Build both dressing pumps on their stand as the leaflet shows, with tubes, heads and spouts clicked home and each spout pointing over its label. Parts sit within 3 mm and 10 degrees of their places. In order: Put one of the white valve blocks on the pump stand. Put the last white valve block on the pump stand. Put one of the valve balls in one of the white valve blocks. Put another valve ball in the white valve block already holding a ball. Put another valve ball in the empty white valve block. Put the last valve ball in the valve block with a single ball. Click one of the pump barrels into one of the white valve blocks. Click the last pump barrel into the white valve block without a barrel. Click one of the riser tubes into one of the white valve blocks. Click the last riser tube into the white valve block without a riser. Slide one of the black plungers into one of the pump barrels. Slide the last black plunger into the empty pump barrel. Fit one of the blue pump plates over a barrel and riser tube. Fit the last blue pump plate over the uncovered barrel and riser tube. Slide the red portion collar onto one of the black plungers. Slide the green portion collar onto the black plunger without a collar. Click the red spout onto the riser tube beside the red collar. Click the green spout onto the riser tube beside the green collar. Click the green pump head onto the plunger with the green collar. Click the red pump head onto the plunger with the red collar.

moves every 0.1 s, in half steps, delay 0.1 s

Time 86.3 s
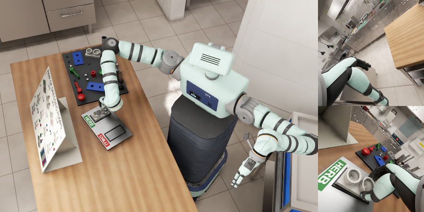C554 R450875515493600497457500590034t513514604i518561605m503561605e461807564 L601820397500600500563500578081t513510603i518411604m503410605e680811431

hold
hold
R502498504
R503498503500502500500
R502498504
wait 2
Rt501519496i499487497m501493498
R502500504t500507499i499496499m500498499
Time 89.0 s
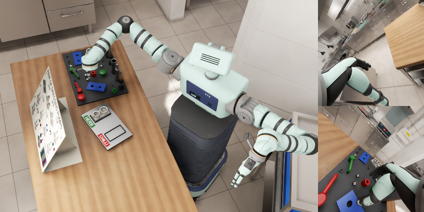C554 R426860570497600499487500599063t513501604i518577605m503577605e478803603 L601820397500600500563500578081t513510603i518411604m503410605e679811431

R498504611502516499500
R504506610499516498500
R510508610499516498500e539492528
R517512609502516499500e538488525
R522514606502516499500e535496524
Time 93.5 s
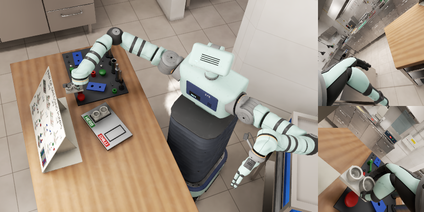C554 R417859539496600499472500596034t513515604i517562605m503561605e465804581 L601820397500600500563500578081t513510603i518411604m503410605e679811431

R566502393498480501500e489482432
R576504402498482501500e493482437
R583506407498482501500e495484432
R590508413498482501500
R597512419498484501500
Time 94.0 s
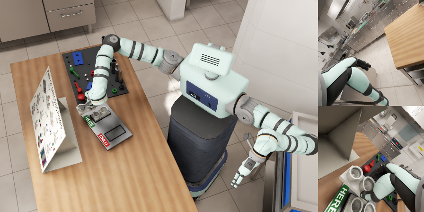C554 R434860513494600498457499590034t513515604i517562605m503561605e463800563 L601820397500600500563500578081t513510603i518411604m503410605e679811431

R600516426498484501500e504494426
R603516431497484499500e505500425
R604520439497486499500
R598528449497488499500
R570532466499492498500
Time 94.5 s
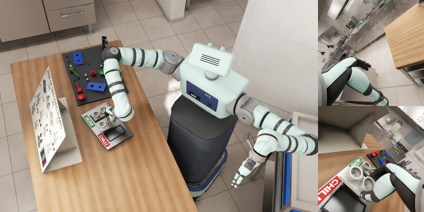C554 R464866491493600496443499582034t513515604i517562605m503561605e463800543 L601820397500600500563500578081t513510603i518411604m503410605e679811431

R540532482499496498500
R516522493
hold
hold
hold
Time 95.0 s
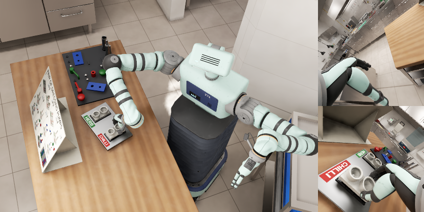C554 R472872487493600496440500580034t513515604i517562605m503561605e464804534 L601820397500600500563500578081t513510603i518411604m503410605e679811431

hold
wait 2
R500498504
R498498505
hold
hold
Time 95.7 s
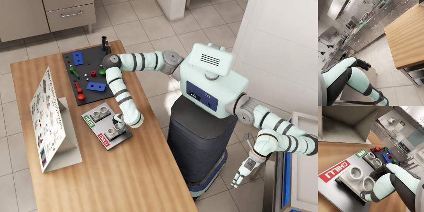C554 R471872487494600495440500580034t513515604i517562605m503561605e464805534 L601820397500600500563500578081t513510603i518411604m503410605e679811431

hold
R499504503502502499500
R497510503503502497500
R500508504503502497500
R500506504
R501506502
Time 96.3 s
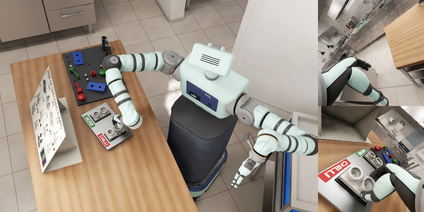C554 R471874487495600497441499581034t513515604i517562605m503561605e464806534 L601820397500600500563500578081t513510603i518411604m503410605e679811431

R501508502
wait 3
R499500503t501520495i500488497m501493498
Rt500507499i500496499m500498499
Rt500499500i500501500m500501500
R499500503t500499500i500501500m500501500
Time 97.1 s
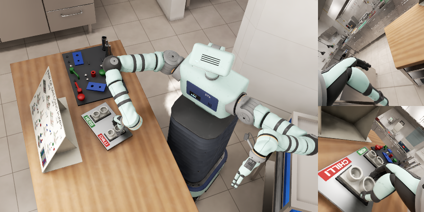C554 R471876487495600498441499581035t513514604i518562605m503561605e464807533 L601820397500600500563500578081t513510603i518411604m503410605e679811431

Rt500499500i500502500m500502500
R500494504t500498500i500502500m500502500
R500472509t500495500i500506500m500506500
R499452512500502500500t500494500i500506500m500507500
R498462510i500505500
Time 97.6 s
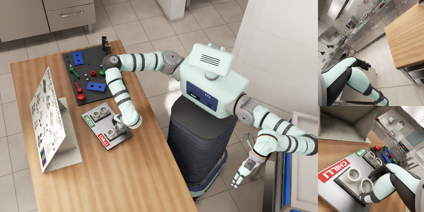C554 R471872488495600498441499581045t513509605i518567605m503566605e464805534 L601820397500600500563500578081t513510603i518411604m503410605e679811431

Rt500499500
Rt500501500
hold
R498494510t500503500i500497500m501497500
R486482552500510500500t500508500i500491500m501492500
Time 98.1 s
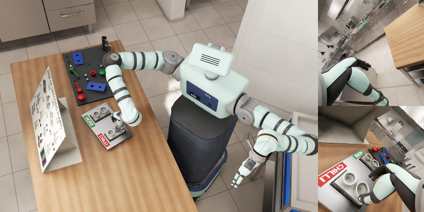C554 R471869489495600498442499582051t513507605i518570605m503570605e464802536 L601820397500600500563500578081t513510603i518411604m503410605e679811431

R474470598499520498500t500512500i500488500m500488500
R468474622501524497500t500508500i500496500m500493500
R467484629502524499500t500506499i500497499m500498499
R466490628502526499500t499500500i500498500m500499500
R464494628501526497500t500501500i500498500
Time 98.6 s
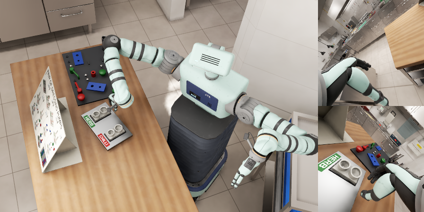C554 R463864516496600498458500591030t513518604i518561605m504561605e463799560 L601820397500600500563500578081t513510603i518411604m503410605e680811431

R464498628501526497500t501508499i500495499m500497500
R467500629504526498500t500502500i500499500m500499500
R467502629504526498500t500504500i500497500m500499500
R467506629502526499500t501511497i500492498m500496499
R467508629502526499500t500503500i500499500m500499500
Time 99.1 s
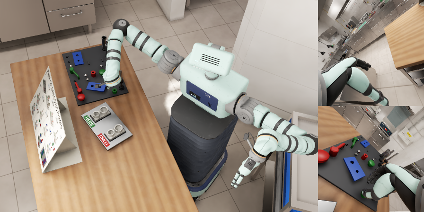C554 R453865550498600499481501598023t513522604i518557605m504559605e472802594 L601820397500600500563500578081t513510603i518411604m503410605e679811431

R467508629502526499500t500497501i500503501e563498570
R467510629502526499500e559482552
R466512628502524499500e552478538
R466516623502524499500e538490526
R470520613503522501500e527500521
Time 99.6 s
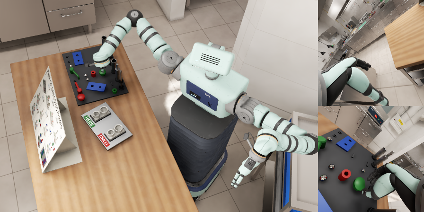C554 R444868585500600499505501600023t513522605i518558606m503558605e489801613 L601820397500600500563500578081t513510603i518411604m503410605e679811431

R478526582501516502500e514506511
R489530549501510502500e502508504
R495520522
hold
hold
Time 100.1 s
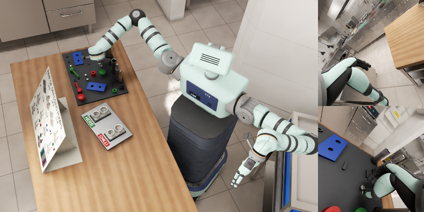C554 R440875600500600500516500599024t513521605i518558606m503558605e493802616 L601820397500600500563500578081t513510603i518411604m503410605e679811431

hold
R503498501
hold
R501502502i500499500
R503510501
R503518501
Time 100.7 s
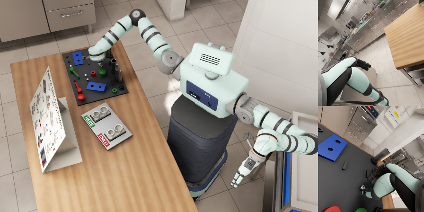C554 R440875600500600500516500599024t513521605i518558606m503558605e492803615 L601820397500600500563500578081t513510603i518411604m503410605e679811431

R503524501
R503522501
R500516500
R501508502
hold
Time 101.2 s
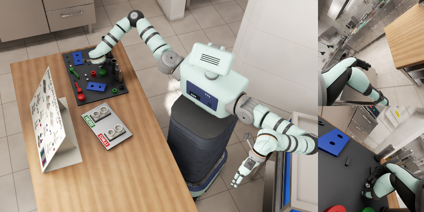C554 R440881600500600500516500599023t513521605i518557606m503558605e490803614 L601820397500600500563500578081t513510603i518411604m503410605e679811431

hold
Rt499500500
hold
R503502501t500506500i500494500m500496501
R504502498
Ri500494500m500495500
Rt499506500i500493500m500494500
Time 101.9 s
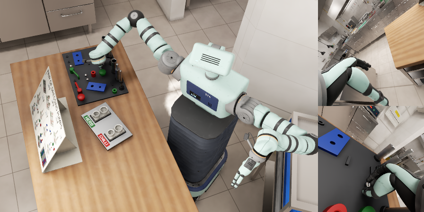C554 R440881599499600500516500599017t513525605i518553606m504554606e490803614 L601820397500600500563500578081t513510603i518411604m503410605e679811431

Rt499506500i500493500m500494500
Rt499502499i500498499m500495500
Rm500494500
Rt500501499m500494500
Rt500503499i500497499m500499499
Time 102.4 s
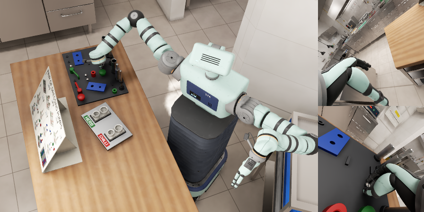C554 R440881600499600500516500599011t513526605i518551606m503547606e490803614 L601820397500600500563500578081t513510603i518411604m503410605e679811431

Rt501507498i500494498
Rt501508498
Rm500499500
R503488501i499495499
R502464499m500498499
